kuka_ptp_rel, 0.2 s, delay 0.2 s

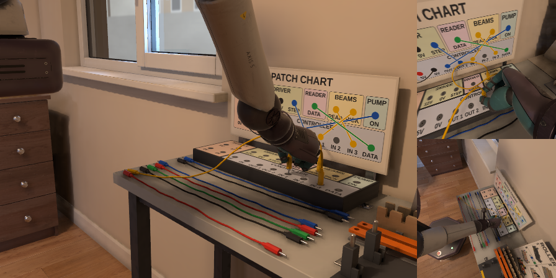R joints 64 80 37 92 -51 -18 38, 599 -190 73, 39 56 -73, 82 -57 1, 1, tips 15 35 125, 16 58 126, 7 44 66, -10 42 59, -22 40 54. Torso joints 777. Base. Camera -98 -701 332, 64 73 -25, 75 -66 1

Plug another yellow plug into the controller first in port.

PTP_REL {A1 0.02, A2 0.08, A3 0.05, A4 -0.11, A5 -0.09, A6 0.07, A7 0.03}
GRIP(0.0)
